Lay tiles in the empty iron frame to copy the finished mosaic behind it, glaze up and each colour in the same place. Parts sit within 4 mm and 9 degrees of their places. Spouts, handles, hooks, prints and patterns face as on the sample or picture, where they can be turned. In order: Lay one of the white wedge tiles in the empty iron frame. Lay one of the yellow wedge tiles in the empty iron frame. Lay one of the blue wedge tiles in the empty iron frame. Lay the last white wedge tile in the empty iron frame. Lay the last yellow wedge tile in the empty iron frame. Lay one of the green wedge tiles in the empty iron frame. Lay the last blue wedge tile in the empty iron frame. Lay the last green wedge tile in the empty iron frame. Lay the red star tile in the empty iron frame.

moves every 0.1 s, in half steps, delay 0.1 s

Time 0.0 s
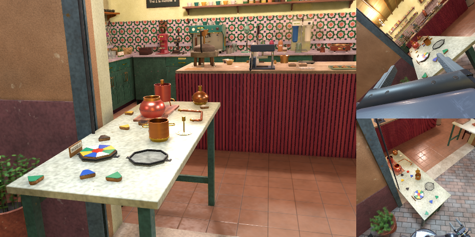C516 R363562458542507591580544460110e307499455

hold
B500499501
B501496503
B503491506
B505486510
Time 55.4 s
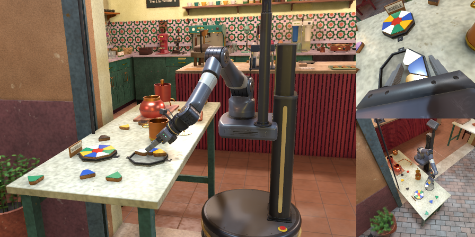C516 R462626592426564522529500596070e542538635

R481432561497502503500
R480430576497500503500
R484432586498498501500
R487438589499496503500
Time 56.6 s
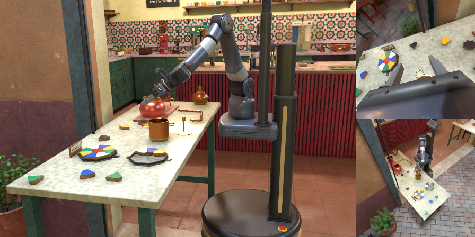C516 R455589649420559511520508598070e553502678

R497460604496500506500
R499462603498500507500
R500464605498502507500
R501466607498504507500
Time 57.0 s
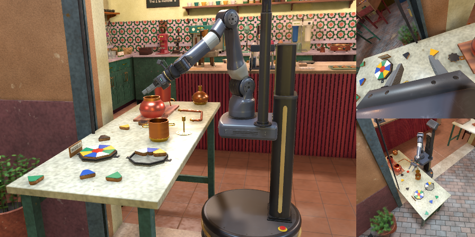C516 R454581671418556510519511597070e562496691

R499468608498504507500
R500470610498506507500
R501472609500506506500
R501474609502506506500
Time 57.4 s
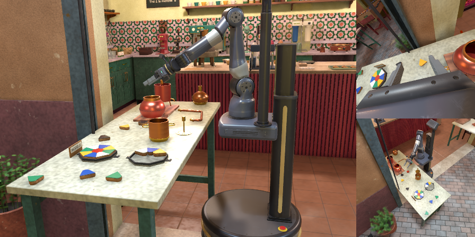C516 R454574695415552512522514597070e570494699

R501476609502508506500
R501478609502508506500
R502480611503508503500
R502482611503506503500
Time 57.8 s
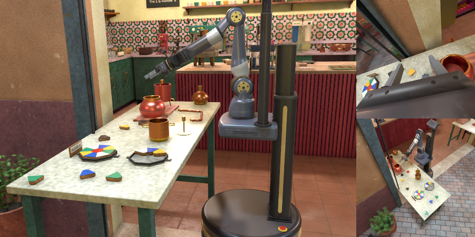C516 R455569719414548517526513596070e574494702

R503486613503506503500
R502488611504506500500
R503490613504506500500
R504494610
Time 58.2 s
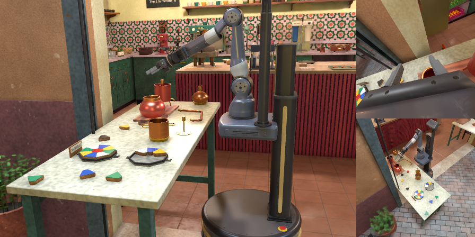C516 R456566744414547522530510595070e573494705

R505498612504504499500
R504502610
R503506608504502499500
R504510610505500496500
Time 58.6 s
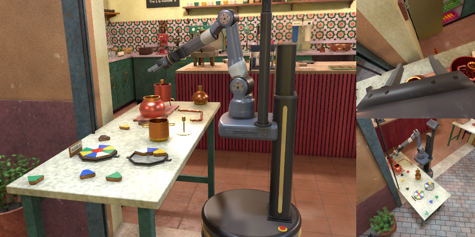C516 R457566768415547524531508595070e567495712

R504514610503498497500
R504520606503498497500
R506526605502496495500
R506530603502494495500
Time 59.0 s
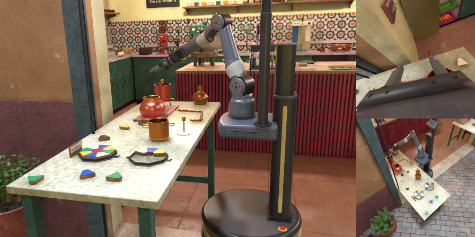C516 R457570792416549524530504595070e559500725

R506536603502494495500
R505542597502492495500
R506550592502492495500
R506560588502490493500
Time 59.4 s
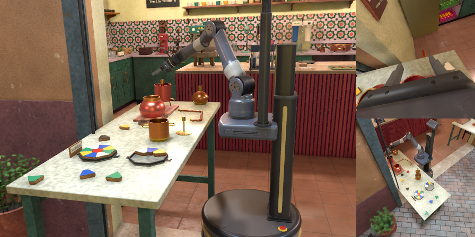C516 R459579815417553519524502597070e553508741

R505566580500488494500
R506574575500488494500
R504582567502486493500
R503588559502484493500
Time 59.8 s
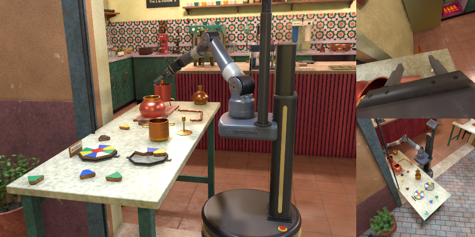C516 R460595833419557512515501599070e548523758

R503592546499484492500
R504588537499484492500
R503574525502486493500
R503556514500490496500
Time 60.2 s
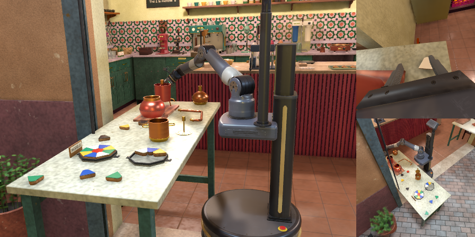C516 R460615843422563501502501600070e544544772

R502538506501492497500
R501524504
R501510502
R502502499500500500500
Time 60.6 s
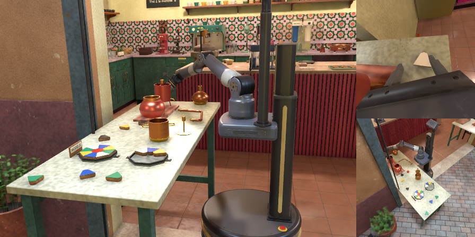C516 R460623844423564498497500600070e542554777

hold
hold
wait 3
R500496496
hold
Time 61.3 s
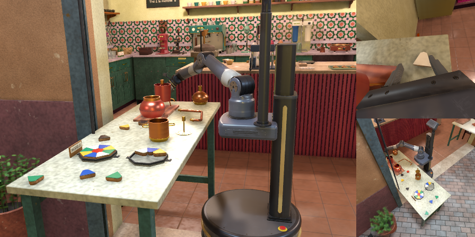C516 R460623844423564498497500600070e542554777

hold
hold
R497506503
R492516507
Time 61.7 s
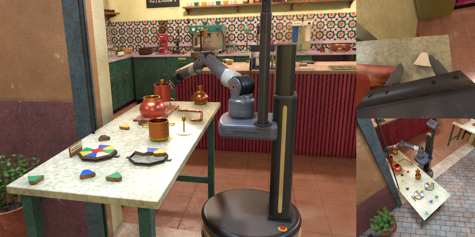C516 R460623844423564498497500600070e542554777

R484526508
R482530509
R485528506
R490520502500502500479
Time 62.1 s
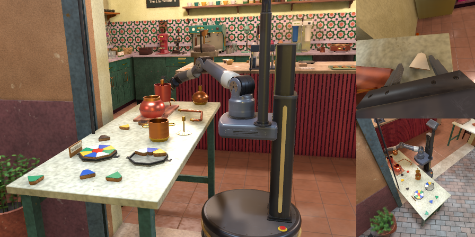C516 R457629846423564498497500600070e540562778

R495508498
R499502498
hold
hold
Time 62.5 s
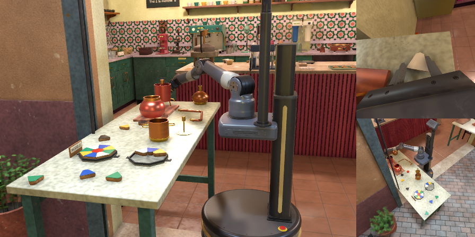C516 R455632847423564498498500600053e539565779

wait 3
R499488498
R499474498
R501450497503500501500
R504430494503504503500
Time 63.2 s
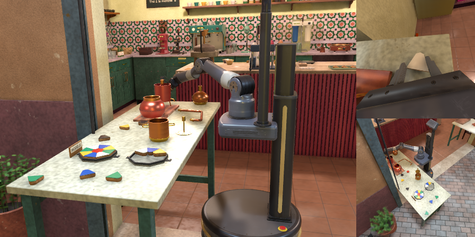C516 R455628847423564498498500600053e539564778

R504410488500510506500
R504396477498516507500
R508396465497520508500
R512398454495526508500
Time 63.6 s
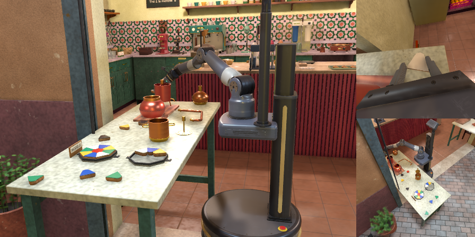C516 R456608843421561506507500600053e542547773

R517408444493528509500
R518414435495526508500
R519422426495524508500
R520430419495524508500
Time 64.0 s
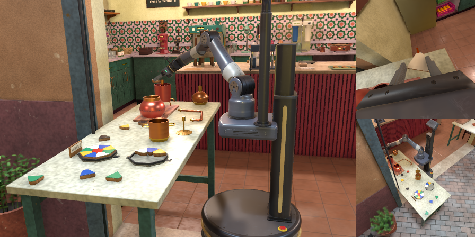C516 R459588830419555520527506596053e547522757

R522440414494524507500
R523446410496522506500
R523452405496520506500
R525460404496518506500
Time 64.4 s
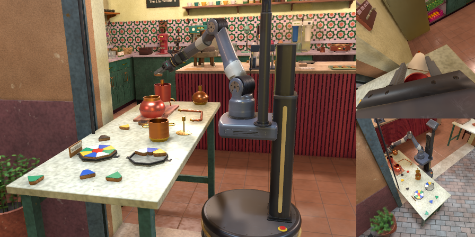C516 R464575811421551532544511589053e555506737

R524466403496518506500
R526470400496516506500
R526478400496514506500
R527482397496512506500
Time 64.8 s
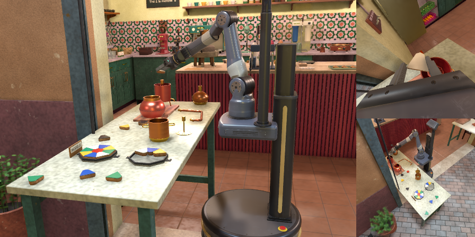C516 R469568789423549541555516582053e566497719

R527488397496510506500
R528494395496508506500
R527500397495506504500
R526504396494504502500
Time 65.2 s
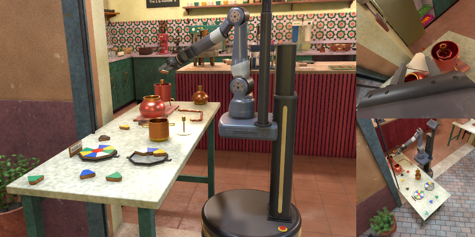C516 R475566766424546546560521577053e579493705

R528508395494502502500
R528514395496500500500
R526520396495498498500
R525528398494496496500
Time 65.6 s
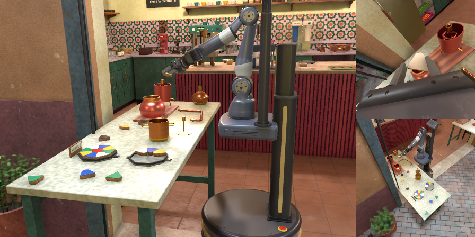C516 R481569742425547546561525575053e592493699

R525534398495496493500
R524540401496494491500
R523550403499492486500
R522558408502494482500
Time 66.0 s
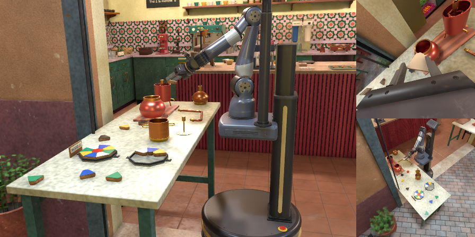C516 R487577720426553542560524576053e596494702

R521566415507496478500
R517568427510498477500
R511564446511500479500
R508554465510502481500
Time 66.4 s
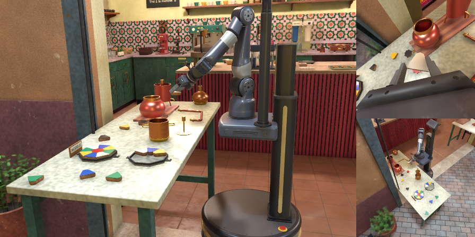C516 R491591702435561544561509578053e584493701

R504536481508502486500
R503524490505502492500
R502512495
hold
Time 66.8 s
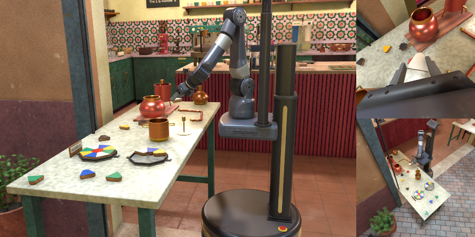C516 R492598698441565548563500577053e572494695

hold
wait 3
R500500504
hold
hold
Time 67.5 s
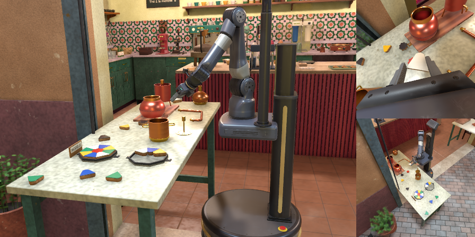C516 R492598698441565548563500578053e572494695

R501500502
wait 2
B500504500
B499511500
B498520500
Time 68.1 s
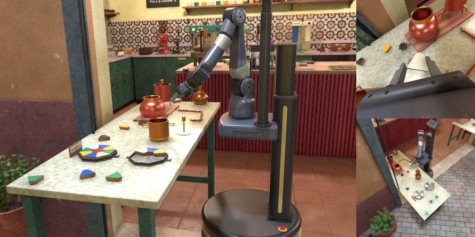C516 R492599698441565548563500578053e572494694

B497527500
B497534501
B497541501
B496548500
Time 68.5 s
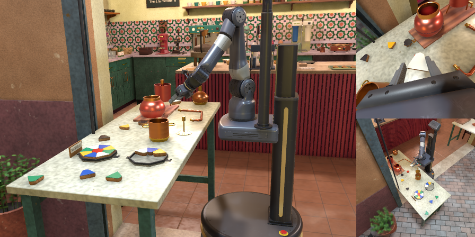C516 R490599687441565548563500578053e569494683

B495553500
B495557501
B495562501
B494565501
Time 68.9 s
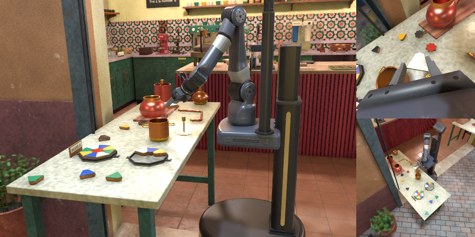C516 R485599664441565548563500578053e565494660

B494567501
B494570501
B494570501
B494568501
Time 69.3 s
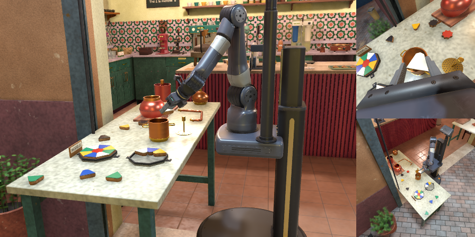C516 R479599634441565548563500578053e559494630

B494568500
B494566500
B495562501
B495558501
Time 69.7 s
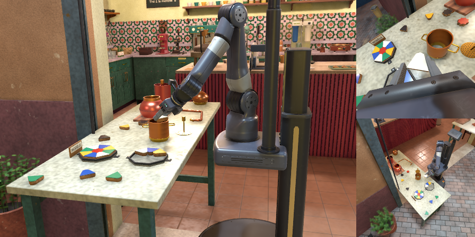C516 R474599604441565548563500578053e554494601

B495554501
B496548501
B497542500
B497536500
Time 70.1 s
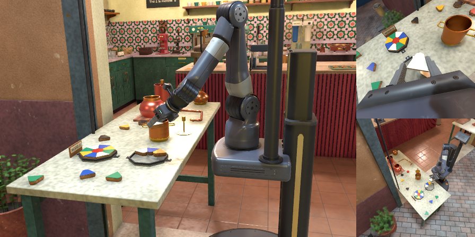C516 R469599580440565548562500578053e549494577

B497528500
B498520500
B499513500
hold
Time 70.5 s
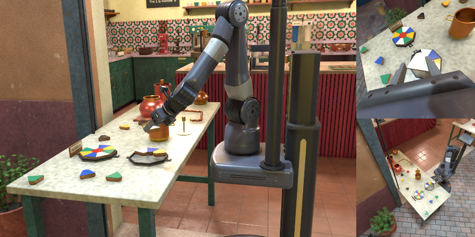C516 R467599567441565548562500578053e547494564

hold
hold
R501504502
R499512503502502499500
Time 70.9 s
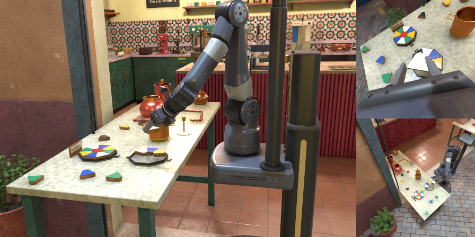C516 R467599566440565548562500578053e547494563

R500528504
R499544503
R500562504503500501500
R500572504
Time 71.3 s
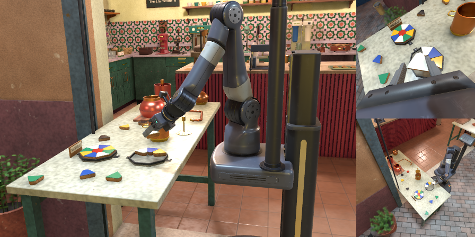C516 R466605566441564549563499578053e540496559

R501568502498500501500
R503556501
R503536503497502499500
R503520503
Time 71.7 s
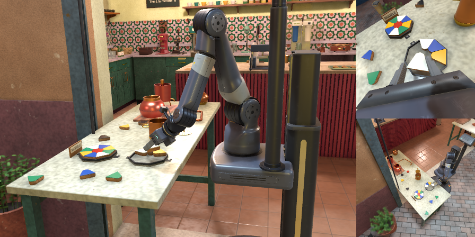C516 R466619566440564549563499578053e525502551

R501508502498500501500
R501502502
R501500502
hold
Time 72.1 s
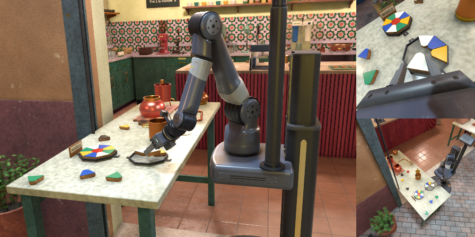C516 R466622567441564548563500577053e522504549

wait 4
R502498499
hold
hold
hold
R505504502
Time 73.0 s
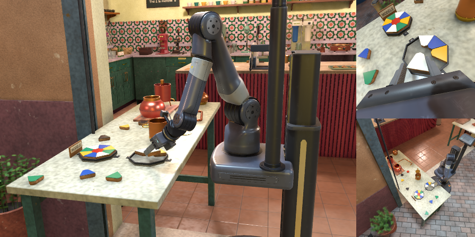C516 R466622566441564548563500577053e522504549

R507510502500498500500
R507516502501496502500
R507518502
R504518500
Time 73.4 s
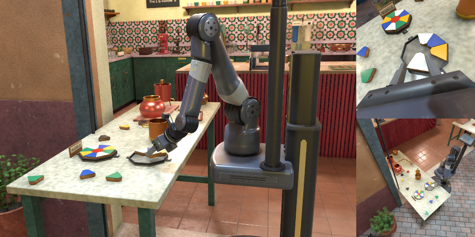C516 R467625566439564548562500578053e520505548

R503516501
R501514502
R501514502
R501512502
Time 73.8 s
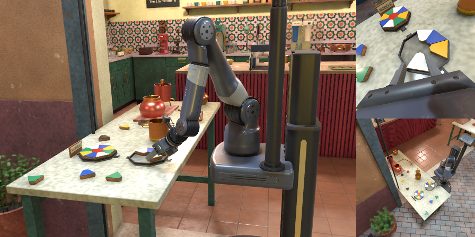C516 R467629566439564548562501578053e516508545

R501510502
R501506502
hold
hold
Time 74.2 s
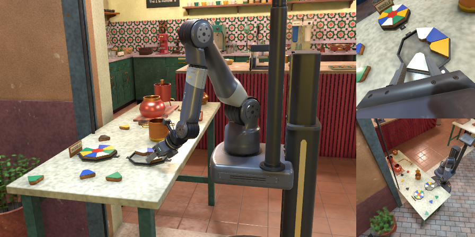C516 R467630566439563547562501578053e513510544

R501500502499500498510
hold
hold
hold
R500496500500500500507
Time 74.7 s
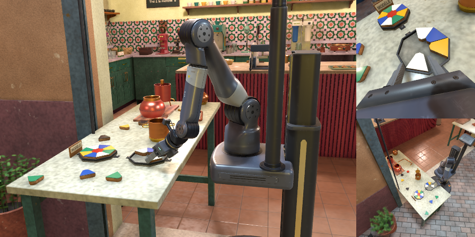C516 R467630567440564547562501578063e514510544

R500486500
R499466503499500503500
R497446510495500508500
R493434526491504514500
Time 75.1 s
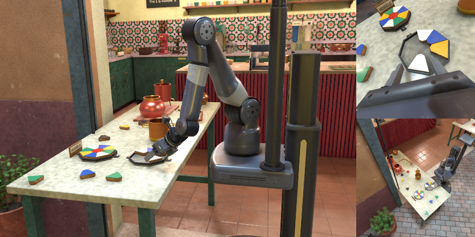C516 R467627566439564547562501578070e517507546

R485426549487508516500
R477430569486510514500
R473440586487512511500
R468452594490514508500
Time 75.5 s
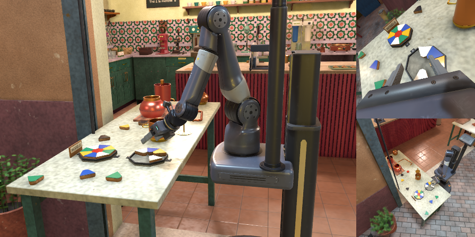C516 R464612576435561545565515575070e532498560

R466460599494512507500
R466470599498510505500
R465478604499508503500
R463484604500506500500
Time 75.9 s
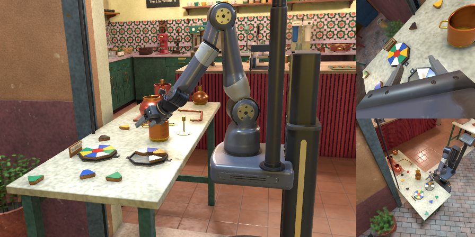C516 R457603598436560547570522568070e538496570

R463488604501504497500
R465494604501502497500
R464498606503500497500
R465502604502498495500
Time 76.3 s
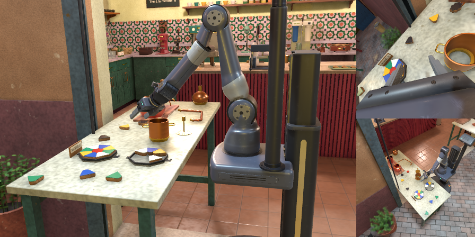C516 R449600621438561549573521566070e534497577

R465504604502496495500
R465508604504494494500
R464512602504490494500
R464516600504488494500
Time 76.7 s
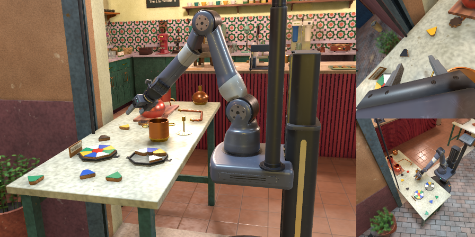C516 R441601645439563549571516568070e526502588

R466520601504488494500
R466526599506488493500
R467532597505486492500
R467540592505484492500
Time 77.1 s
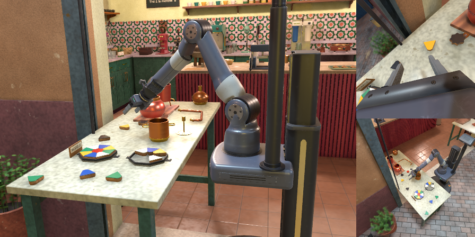C516 R434606667438564545565510575070e517510603

R469546587505484492500
R472550573505484492500
R479550557503484492500
R487540537502488495500
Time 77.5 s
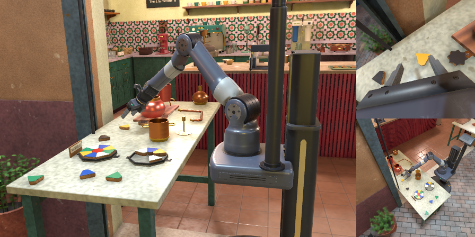C516 R427616687438568540556503583070e510524617

R495526519501494497500
R498512507501498497500
R501504502
R499500498500498500500
